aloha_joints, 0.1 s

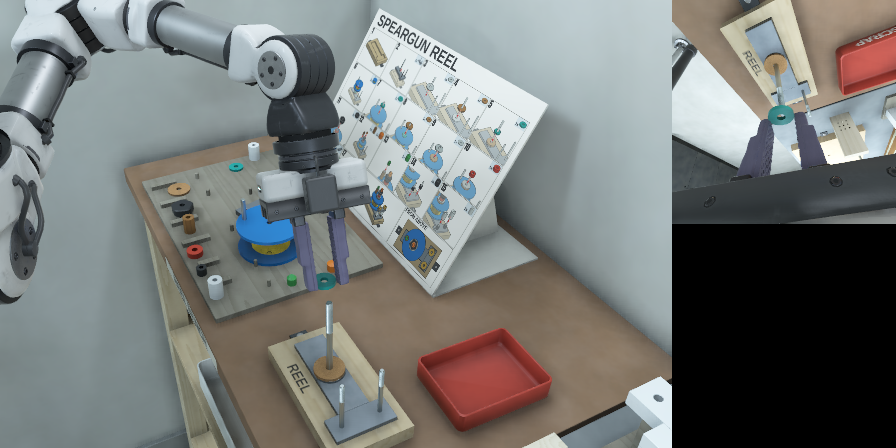R joints -53 108 75 130 53 68 35, 540 -184 1025, -14 -41 -90, 93 -36 2, 24. Torso joints 613. Base. Camera 191 -638 1503, 51 64 -58, 78 -62 0
[-0.932, 1.879, 1.301, 2.264, 0.924, 1.193, 0.618, 0.22, 0.613, 0.000, 0.000, 0.000]

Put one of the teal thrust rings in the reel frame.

[-0.898, 1.887, 1.322, 2.279, 0.947, 1.156, 0.587, 0.13, 0.613, 0.000, 0.000, 0.000]
